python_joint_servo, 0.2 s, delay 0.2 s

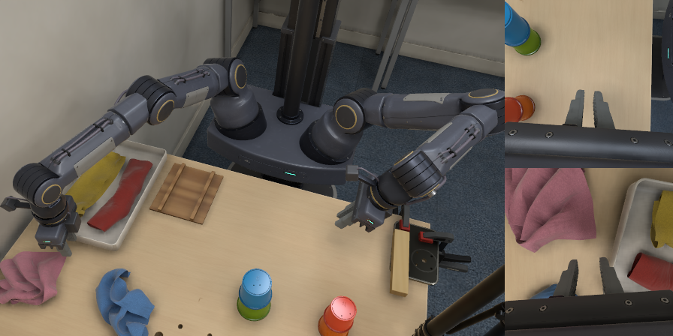R joints 4 64 -31 23 9 90 57, 665 -356 68, 0 0 -100, -96 -29 0, 30. L joints 58 39 85 90 -35 85 -62, 450 227 170, 0 -43 -90, -100 0 0, 13. Torso joints 325. Base. Camera 1049 159 988, -63 -16 -76, -31 95 6
right.servo_j([0.064, 1.114, -0.543, 0.405, 0.153, 1.573, 0.989])
right.gripper.move(0.030)
left.servo_j([1.018, 0.689, 1.489, 1.571, -0.608, 1.475, -1.088])
left.gripper.move(0.013)
torso.move(0.325)
base.move(0.000, 0.000, 0.000)

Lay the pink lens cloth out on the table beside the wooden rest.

right.servo_j([0.060, 1.117, -0.545, 0.402, 0.151, 1.574, 0.992])
left.servo_j([1.021, 0.689, 1.490, 1.571, -0.608, 1.476, -1.091])
base.move(0.000, -0.035, 0.001)
